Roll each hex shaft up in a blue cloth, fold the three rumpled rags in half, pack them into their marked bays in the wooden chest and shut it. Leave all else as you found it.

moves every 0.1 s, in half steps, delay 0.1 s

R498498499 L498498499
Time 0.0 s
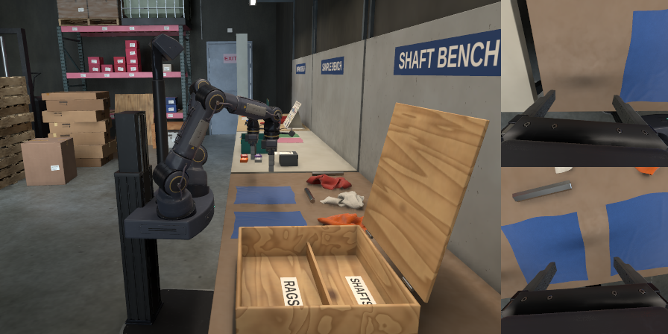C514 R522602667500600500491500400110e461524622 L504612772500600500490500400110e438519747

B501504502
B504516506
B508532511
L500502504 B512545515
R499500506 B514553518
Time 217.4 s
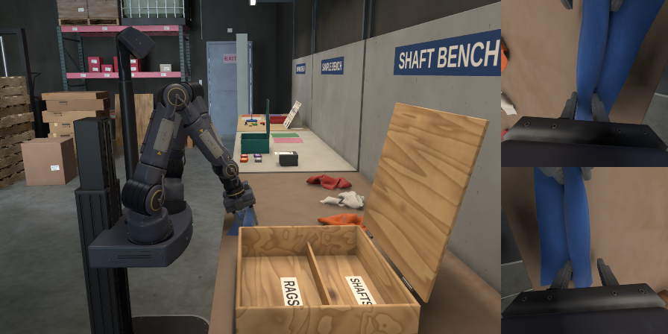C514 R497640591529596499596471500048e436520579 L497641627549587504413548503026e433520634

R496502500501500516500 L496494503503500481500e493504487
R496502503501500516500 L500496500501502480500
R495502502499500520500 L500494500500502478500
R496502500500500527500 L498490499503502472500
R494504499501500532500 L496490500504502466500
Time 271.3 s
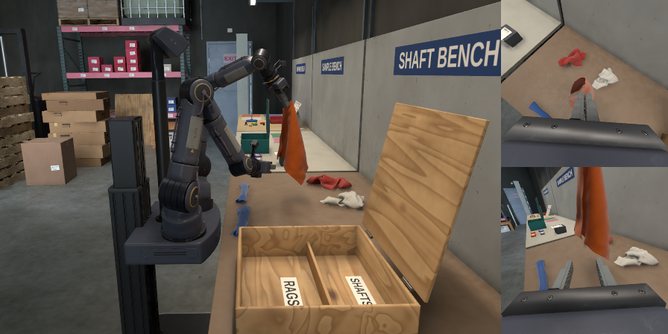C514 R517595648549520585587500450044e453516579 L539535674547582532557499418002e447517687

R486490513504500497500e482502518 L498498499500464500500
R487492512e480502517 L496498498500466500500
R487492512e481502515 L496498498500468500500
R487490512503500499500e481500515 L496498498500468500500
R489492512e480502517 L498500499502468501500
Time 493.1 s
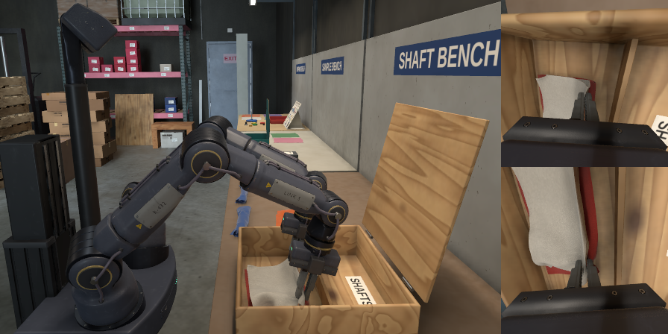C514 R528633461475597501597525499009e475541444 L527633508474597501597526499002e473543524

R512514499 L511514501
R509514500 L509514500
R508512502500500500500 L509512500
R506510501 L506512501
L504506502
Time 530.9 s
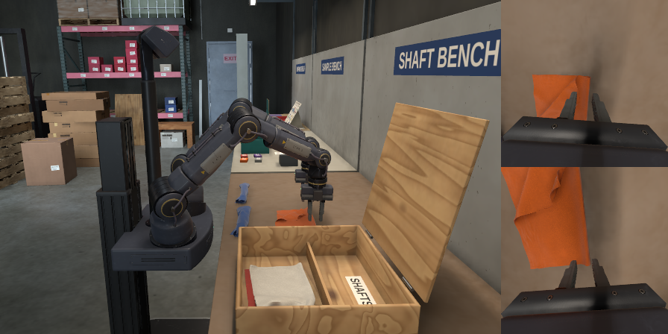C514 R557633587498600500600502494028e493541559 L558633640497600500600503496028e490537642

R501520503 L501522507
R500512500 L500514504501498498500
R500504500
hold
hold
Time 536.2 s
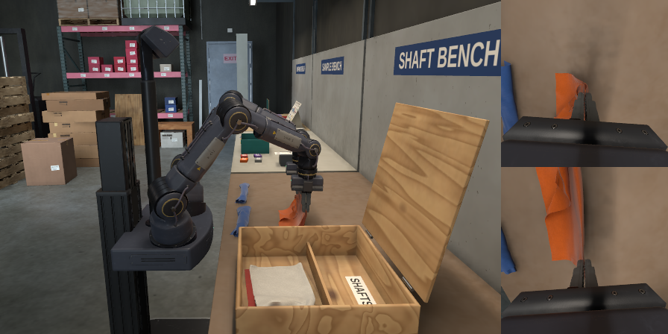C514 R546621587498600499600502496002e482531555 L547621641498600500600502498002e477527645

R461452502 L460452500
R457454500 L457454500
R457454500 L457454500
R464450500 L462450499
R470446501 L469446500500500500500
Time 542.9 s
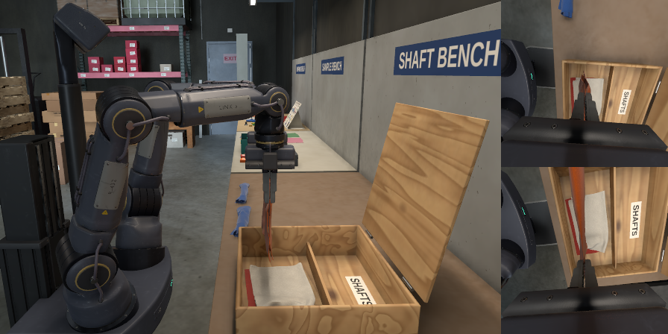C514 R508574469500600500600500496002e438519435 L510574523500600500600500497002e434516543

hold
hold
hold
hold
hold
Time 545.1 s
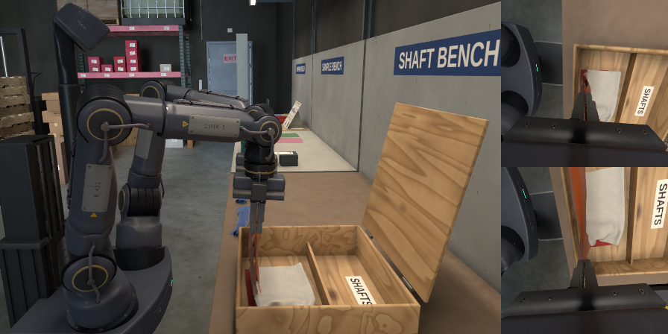C514 R499590456493600500600507498002e431518427 L499590509494600500600506498002e432516539

R484544501500500504500 L484544501500500504500
R487542500 L486542502
R489540499501502503500 L490540502500500504500
R493536501500500504500 L494536499
R502532501 L502534501498500504500
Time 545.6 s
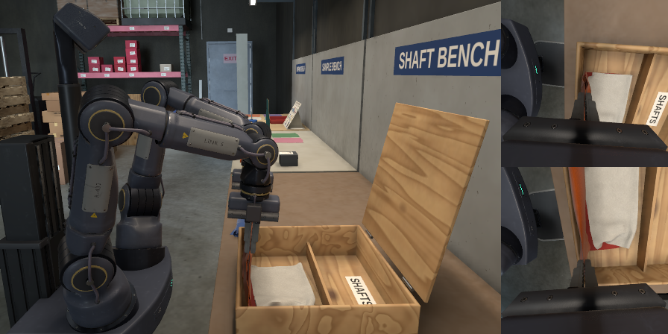C514 R496601456490600500599510498002e433519428 L496601510490599500599510498002e434517538

R509530500501500503500 L508530502
R515526501499500502500 L515526501501500503500
R518526500500500504500 L519524498501500503500
R525524499 L525524499500500504500
R530524499500500504500 L531524500500500504500
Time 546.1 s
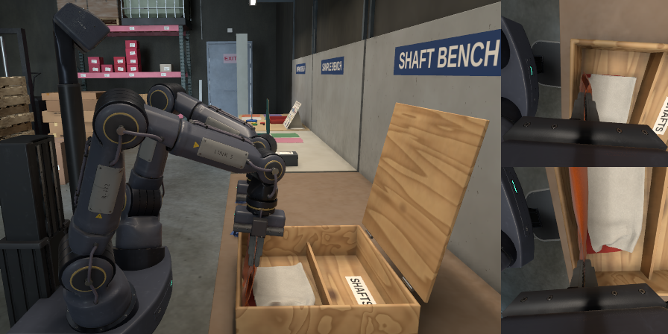C514 R500609456486599500599514498002e441521430 L500609509487599500599513498002e441520534

R533524501 L533524501500500504500
R533526501500500504500 L531526500500500504500
R531526500500500504500 L531526500500500504500
R532528499500500504500 L534528499500500504500
R534530499500500504500 L534530499500500504500
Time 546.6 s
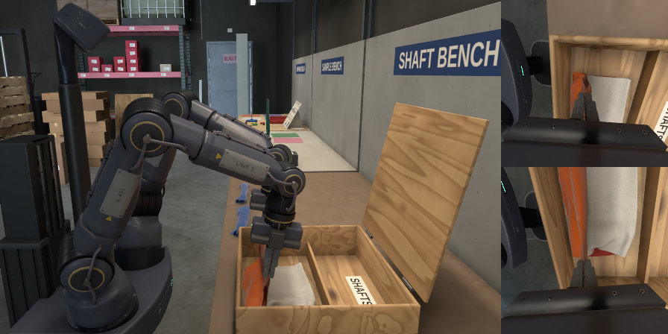C514 R509616455482598500598518498002e452526433 L509616509482598501598518498002e452526529

R531528500500500504500 L531528500500500504500
R531528500500500504500 L531528500500500504500
R531528500500500504500 L531528500500500504500
R530526499500500504500 L530526499500500504500
R529524501500500504500 L527524500500500504500
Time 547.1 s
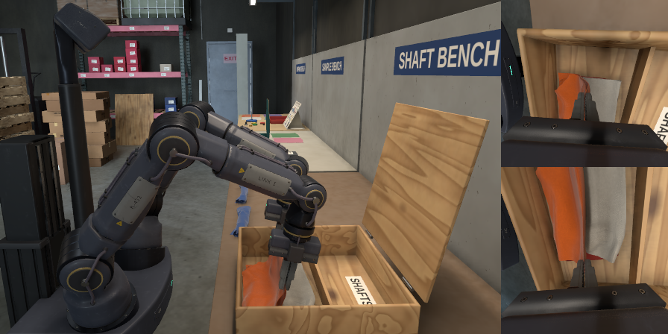C514 R518624455478598500598522498002e463534436 L518624509478598501598522498002e462534525

R527524500 L527524500
R525524499501500503500 L527524500499500502500
R525522499501500503500 L525524499499500502500
R522522500 L522522500501500503500
R518520500499500502500 L520520501
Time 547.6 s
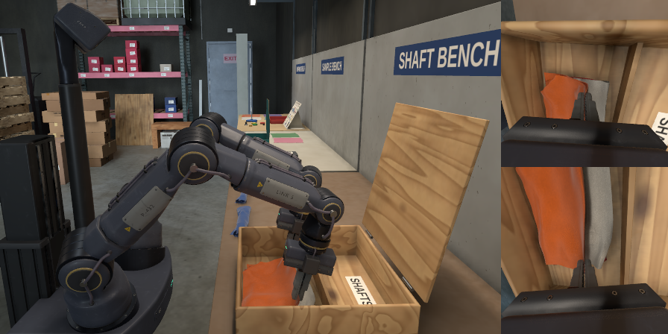C514 R525630455475597501597525498002e471541438 L525630509475597500597525498002e470542524

R516518499 L517518502499500502500
R515516501 L513514500
R511514501 L511514501
R506506501
L500502500
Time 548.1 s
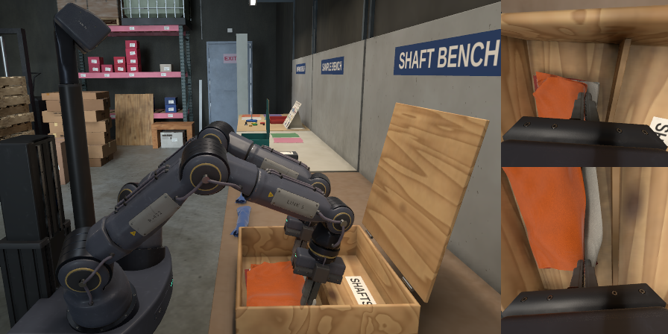C514 R529635455474597500597526498002e474545439 L529635509474597500596526498002e474546523

hold
hold
R500504500 L502502501
R503506499 L506506501
hold
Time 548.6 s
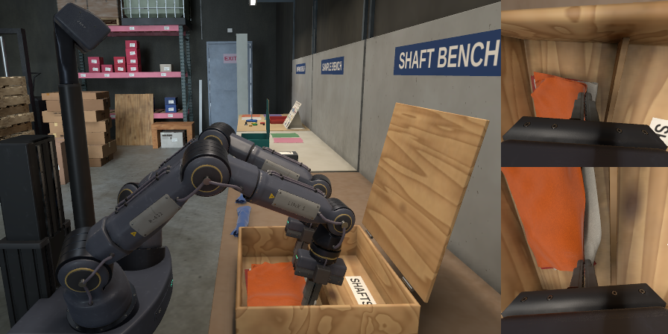C514 R530636455474597500597526498002e475546439 L530636509474597500597526498002e475547523

R500500500
hold
hold
R497498501500500500514 L497500501500500500514
hold
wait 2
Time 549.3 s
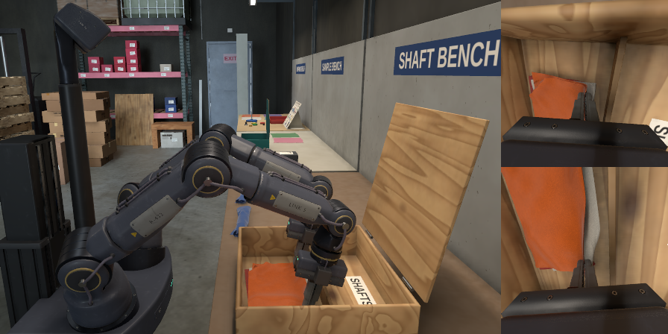C514 R530636455474597500597526498004e475546439 L530636509474597500597526498015e475548523

hold
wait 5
L500496500
R499492502 L500490500501500498500
R499484502501500498500 L499484502
R499474502499500497500 L499476502500500496500
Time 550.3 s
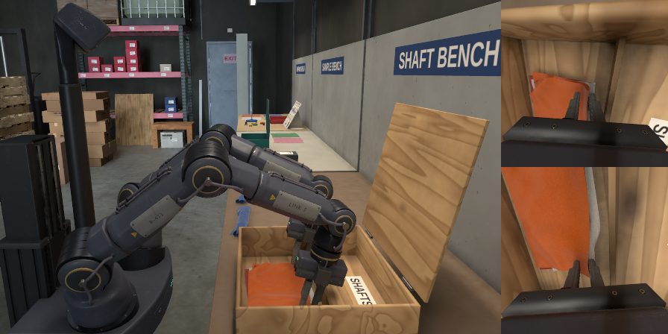C514 R530635455474597500597526498016e475546439 L531635509474597501597526498016e474547523

R497470501500500496500 L497470501
R496462500500500496500e484480505 L496462500500500496500
R491456500499500493500 L491456500499500493500
R486450502500500491500 L486448502500500491500
R481446502500500491500 L481446502500500491500
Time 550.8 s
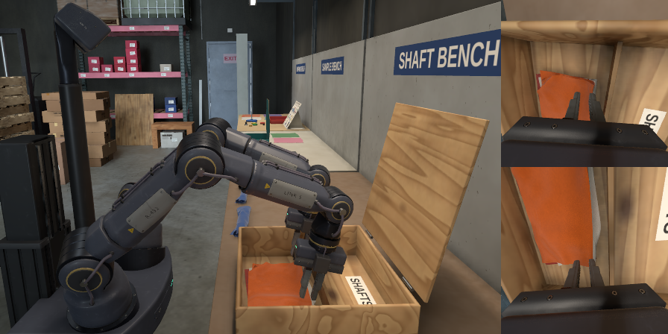C514 R529626455479598500598521498016e469539439 L530626509479598500598521498016e468540524

R478442500499500493500 L479444502500500491500
R476440499499500493500 L476440508499500493500
R468436497500500491500 L469436516499500493500
R462434494500500491500 L464434522500500491500
R459440492500500491500 L461440527500500491500
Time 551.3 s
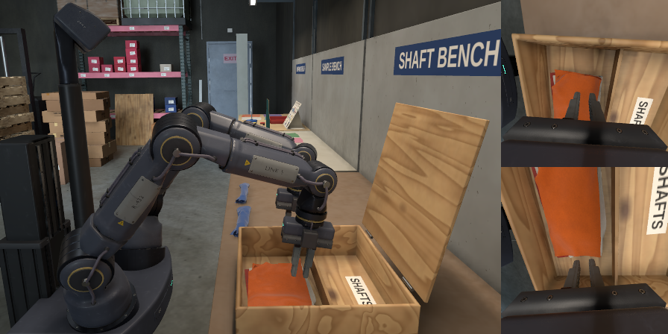C514 R523611455487599500599513498016e456528435 L524611511487599500599513498016e456528529

R462452492499500493500 L464452531499500493500
R465466489499500493500 L467466537501500494500
R465474489499500493500 L467474542501500494500
R466480487500500496500 L469482547501500494500
R470482485500500496500 L472482555499500493500
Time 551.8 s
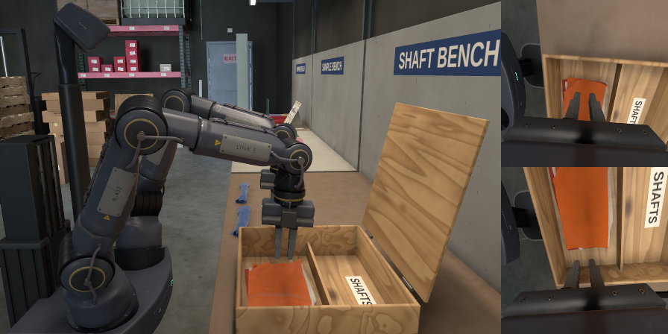C514 R514601452494600500600506498016e443522431 L515601520494600500600506498016e444520538

R472486481500500496500 L472486564500500496500
R472488481499500493500 L473488571500500496500
R472490479499500493500 L473492578501500494500
R474492480500500496500 L477494576501500494500
R485496486499500497500 L484496548
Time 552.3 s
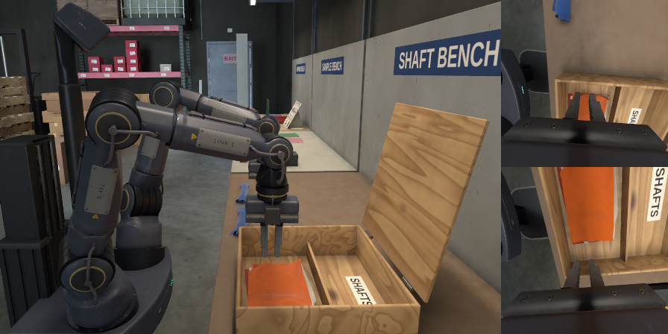C514 R507598447499600500600501498016e433519426 L508598538499600500600501498016e434516551

L493498519
R498500499
L498500499500500500500
hold
L498498499 B500503500
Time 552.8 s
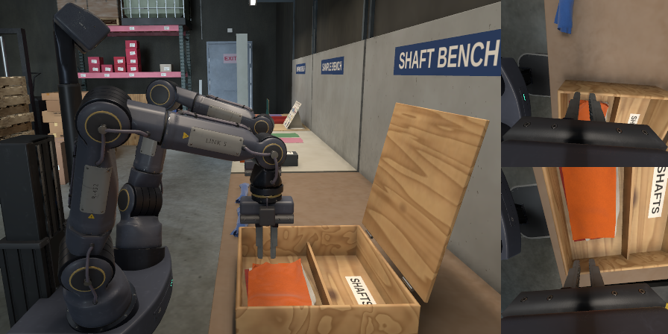C514 R505598446500600500600500498016e432519426 L507598542500600500600500498016e433516552

B499509500
B498517500
B497524500
B497531500
B496538500
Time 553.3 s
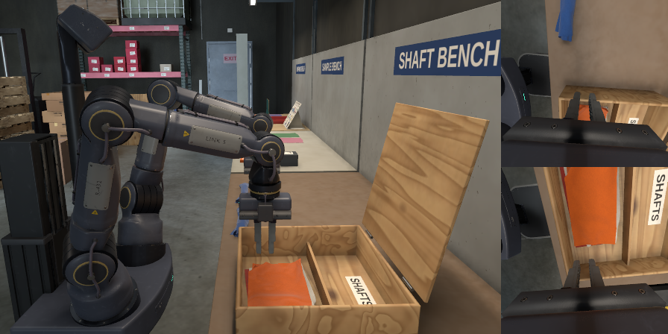C514 R505598455500600500600500498016e432519435 L506598552500600500600500498016e432516562

B495543500
B494549500
B494555500
B494559500
B493565500
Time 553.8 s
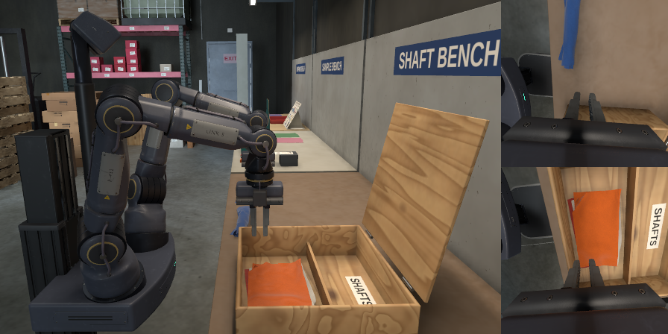C514 R502598481500600500600500498016e429519462 L504598578500600500600500498016e430516588

B493567500
B492571500
B492573500
B492575500
B492575500
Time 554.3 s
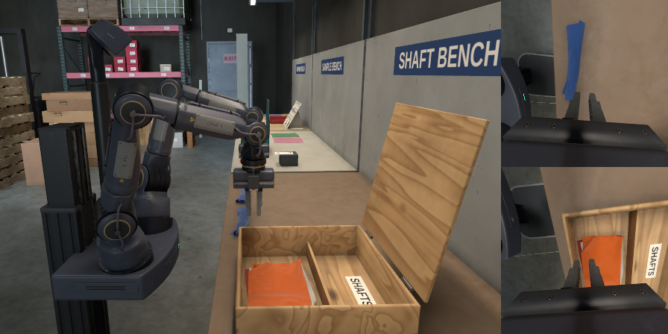C514 R499598519500600500600500498016e426519499 L501598615500600500600500498016e426516625

B492575500
B491577500
B491575500
B492571500
B493568500
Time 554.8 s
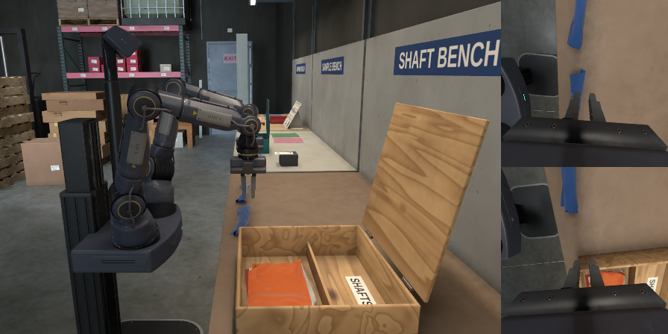C514 R495598558500600499600500498016e423519537 L497598654500600500600500498016e423516664

B493567500
B493563500
B493559500
B494553500
B495549500
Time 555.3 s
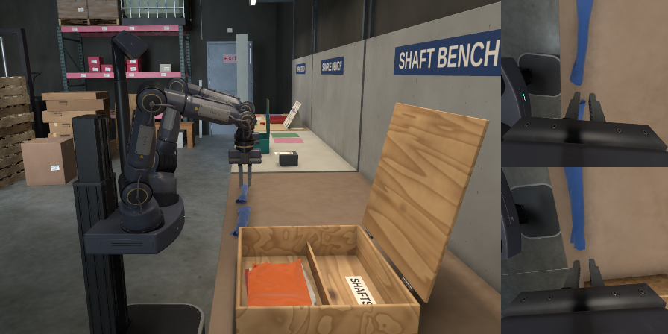C514 R493598589500600499600500498016e420519569 L495598686500600500600500498016e420516696

B496542500
B496535500
B497529500
B497523500
B498515500
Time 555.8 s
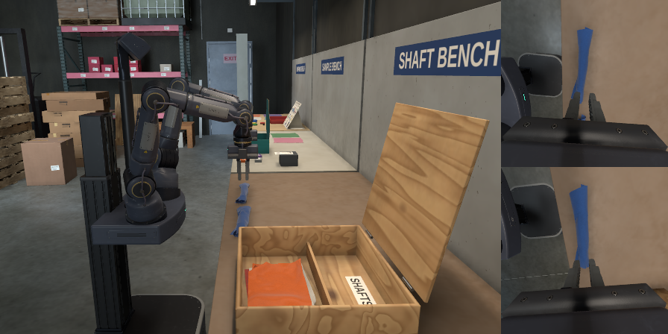C514 R491598607500600499600500498016e418519587 L493598704500600500600500498016e419516713

B499508500
hold
hold
hold
hold
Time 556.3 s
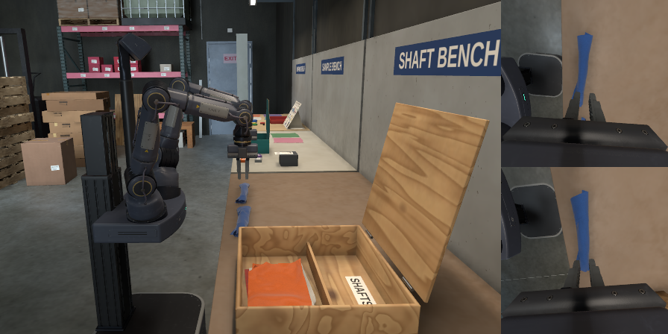C514 R491598609500600500600500498016e418519589 L493598705500600500600500498016e419516715

R497504501500500500540 L497504501500500500540
R497530501500502500540 L496530500500500500540
R496560500500502500540 L493560496500500500540
R496576498500502500540 L491576495500502500540
R496574498501504498540 L492574498500502500540
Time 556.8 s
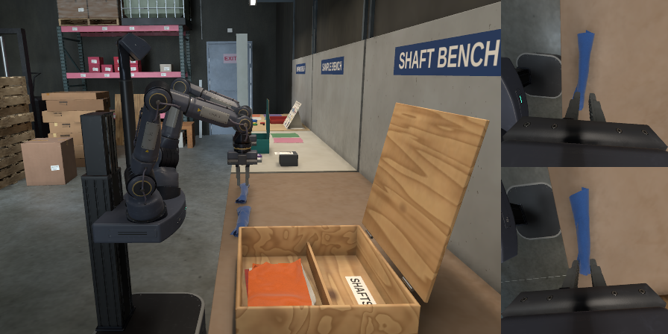C514 R491608609500600499600500497035e421520589 L492608705500600500600500498029e421517714

R496570500501504498531 L494570499500502500533
R496566500 L494566499
R496562500500502500500 L496562500
R497560501 L496560500
R497558501500502500500 L498558499
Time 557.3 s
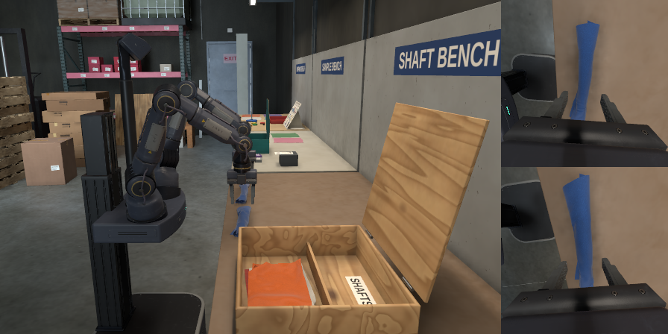C514 R490626609500600500600500494066e429522591 L491626705499600500600501497062e429520710

R498558499 L498556499
R498552499 L497552501
R498544499 L497544501
R497536501 L498536499
R499528502 L498528499
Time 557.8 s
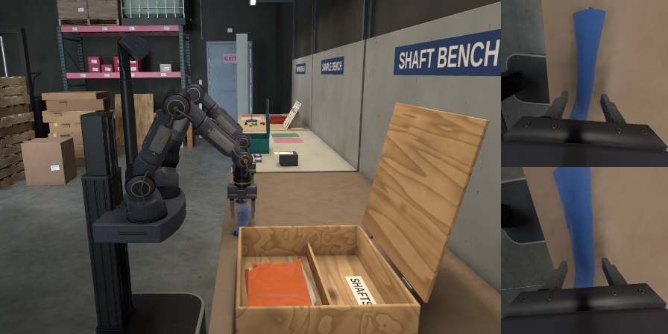C514 R490639609500600500600500494066e436526592 L491639704499600500600501497062e437524707

R497522501 L497522501
R498516499 L499518502
R498510499
hold
L498498499
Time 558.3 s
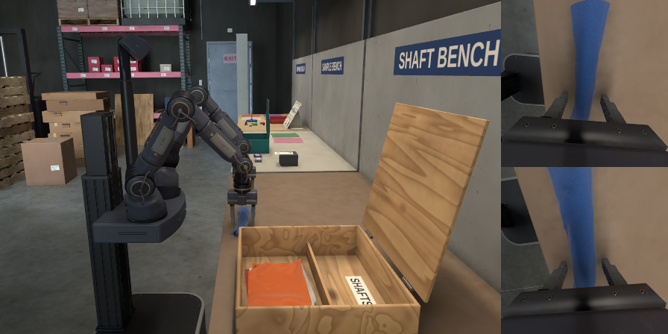C514 R490643609500600500600500494066e439527593 L491643705499600500600501497062e440525707

hold
R497498501500500500460 L498498499501500498460
R497498501500500500460 L497498501501500498460
R497498501500500500460 L497498501500500500460
hold
L500500500500500500460
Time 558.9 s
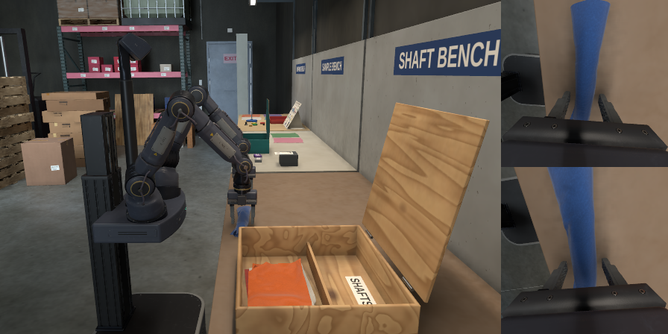C514 R490643609500600500600500494060e439527593 L491643705500600500600500497039e439525706

R500498500501500498460 L500500500500500500468
R500498500501500498490
R500498500500500500490
R497500501500500500490
R497500501500500500490
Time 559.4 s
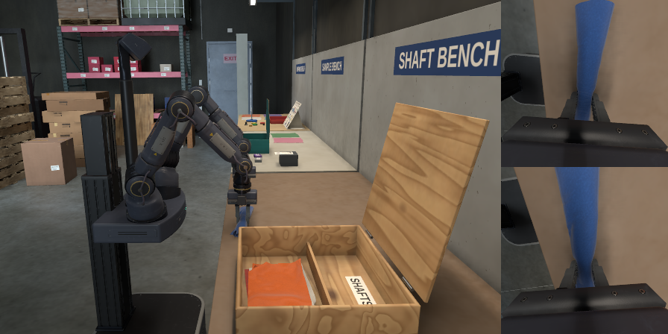C514 R491643609500600500600500494029e439527593 L491643705500600500600500497026e440525706

R497498501500500500490
R498498499500500500490
R498498499500500500490
R498498499500500500490
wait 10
R499490502 L497492501
R499482502 L497482501
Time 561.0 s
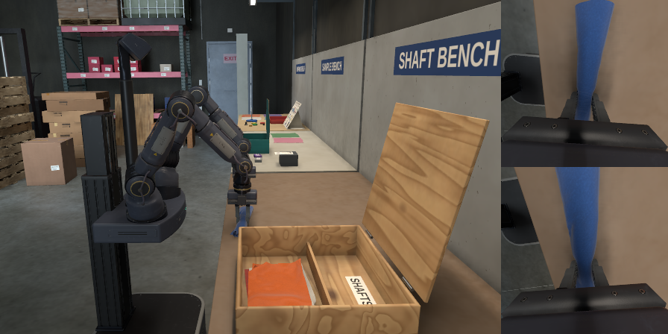C514 R490643609500600500600500494026e438527593 L491643705499600500600501497026e439525706

R499474502 L498474499
R498468499 L498468499
R498460499 L498462499
R499458502 L500460500
R499454502 L500454500
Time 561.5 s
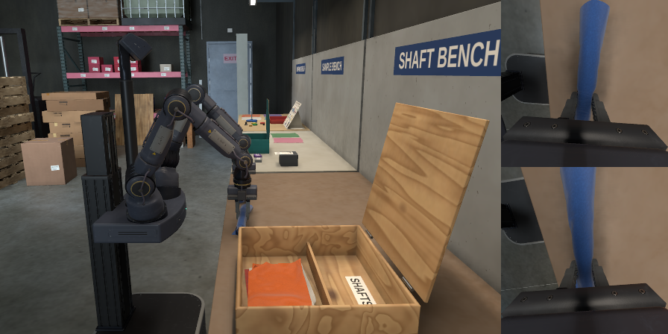C514 R490636609500600500600500494026e434525592 L491636704500600500600500497026e434522708

R499454502 L499454502
R498448499 L500446500
R500448500 L500448500
R500464500 L500464500
hold
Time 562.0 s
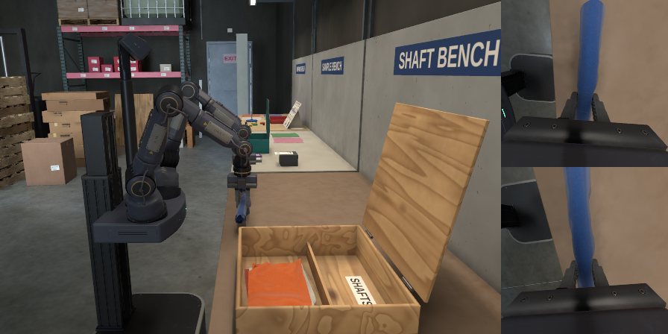C514 R491624609500600500600500494026e428522590 L492624704500600500600500497026e428519710

hold
hold
hold
hold
hold
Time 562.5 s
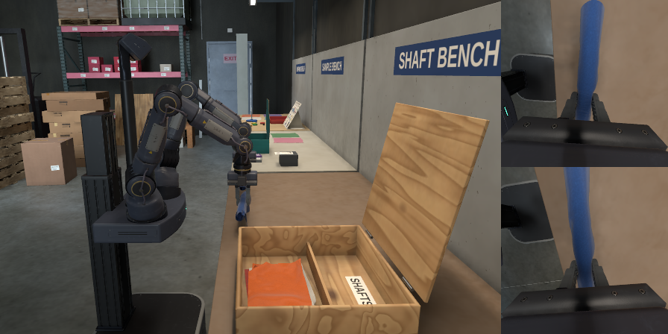C514 R491624609500600500600500494026e428522590 L492624705500600500600500497026e428519710

hold
hold
hold
hold
hold
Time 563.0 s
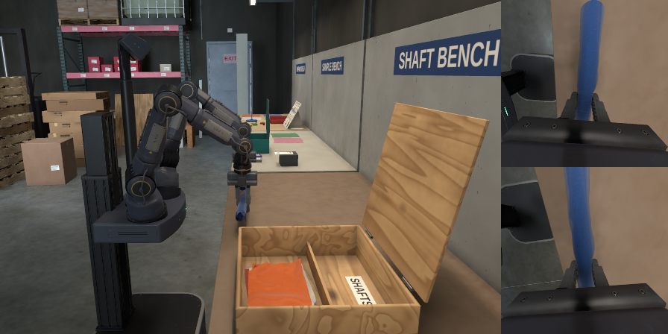C514 R491624609500600500600500494026e428522590 L492624705500600500600500497026e428519710

hold
hold
hold
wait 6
R502462501 L500464500
R504432500 L504432500
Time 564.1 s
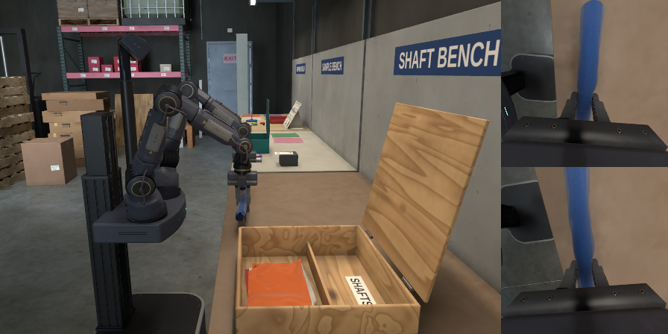C514 R491622609500600500600500494026e427522590 L492622705499600500600501497026e427519711

R509416500 L510418498499502497500
R510424498 L512424499
R513430500 L513432500
R513438500 L513438500
R518442500501498498500 L516444499
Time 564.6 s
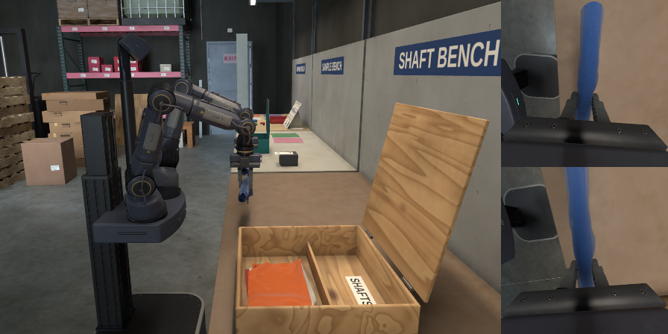C514 R494604609500600500600500494026e422520589 L495604704500600500600500496026e422517713

R518446500501496498500 L521446499
R521450499500496500500 L525450499500498500500
R521458499500496500500e513502514 L525456499
R513472500 L514474498
L504488500501500498500
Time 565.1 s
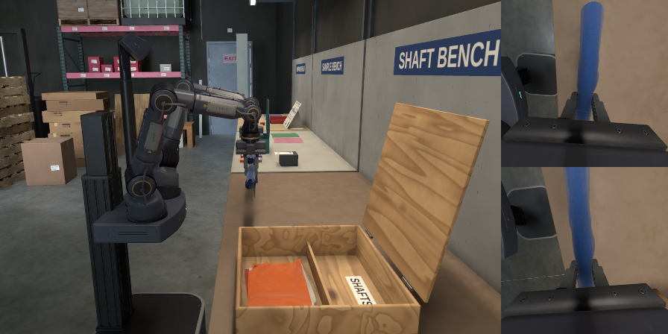C514 R500593608500600500600500497026e424520591 L501593704500600500600500497026e425518712

hold
L497494501
hold
hold
B500499500
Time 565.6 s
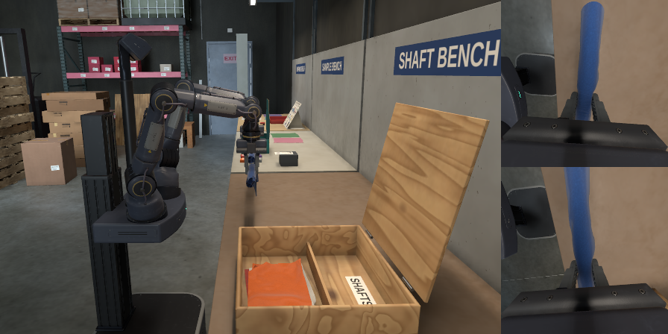C514 R500593608500600500600500497026e424520591 L501593704500600500600500497026e424518712

B501497500
B501496500
B501495500
B501494500
B502492500
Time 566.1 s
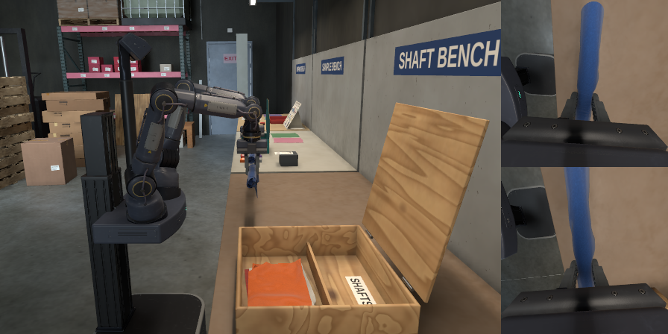C514 R500593606500600500600500497026e425520589 L502593702500600500600500497026e425518710

B502491500
B502491500
B502490500
B503490500
B503489500
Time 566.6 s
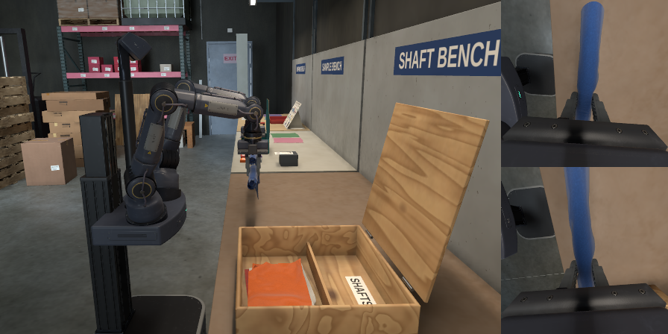C514 R501593601500600500600500497026e426520584 L503593697500600500600500497026e426518705

B503490500
B502489500
B502490500
B502490500
B503491500
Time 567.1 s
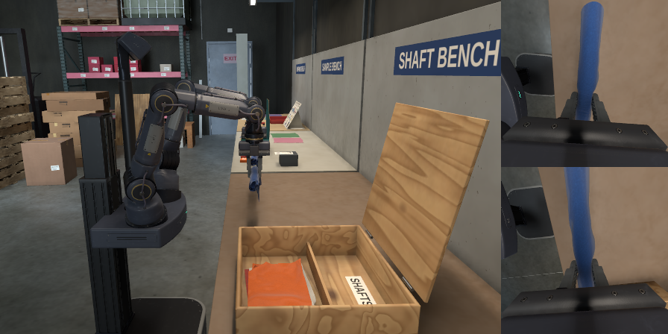C514 R502593596500600500600500497026e427520579 L504593692500600500600500497026e427518699

B502491500
B502492500
B501493500
B501494500
B501496500
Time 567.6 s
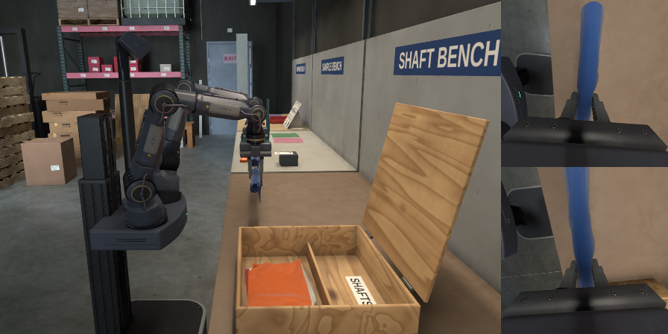C514 R503593592500600500600500497026e427520575 L505593688500600500600500497026e428518695

B501497500
hold
hold
B501499500
B501497500
